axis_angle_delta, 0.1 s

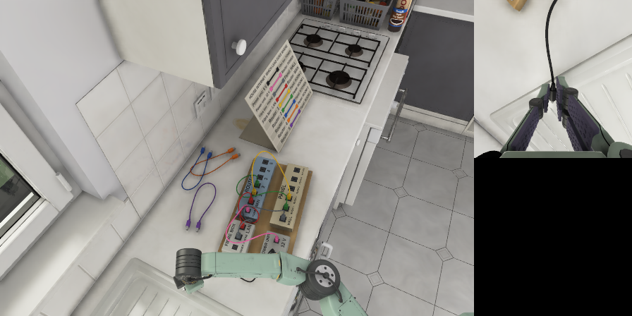R 876 -129 61, 17 -6 -98, -73 67 -16, 10. Base. Camera 549 157 1197, 25 -56 -79, -94 -33 -6

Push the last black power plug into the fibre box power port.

position: -2.5 -2.1 1.6; rotation: -0.81 0.02 0.59 20.8; gripper: 0.0
base: 0.0 0.0 0.0
